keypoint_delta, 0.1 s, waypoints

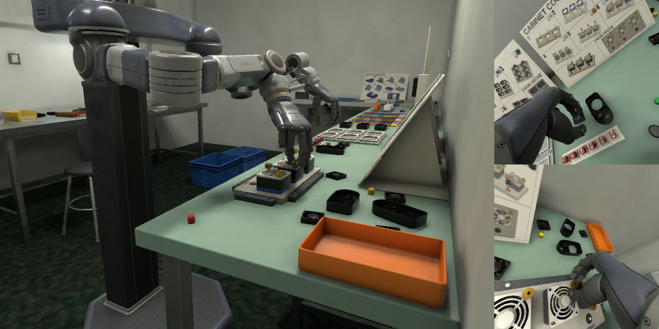R 113 198 774, 0 100 0, 43 -1 -90, 16, tips 14 31 125, 24 61 125, 6 62 125, -10 42 57, -22 40 53. L 273 170 1210, 0 100 -1, -88 0 47, 22, tips 16 -28 125, 24 -65 125, 6 -65 125, -10 -40 66, -22 -40 59. Base. Camera 267, 0 26 97, 100 0 0

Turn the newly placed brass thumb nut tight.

R499500498486500482512500519t500500500i500501500m500499500r500499504l501499505 L499500498504499501496499504t500500500i501499500m500500500r500500499l501500499 B500500500
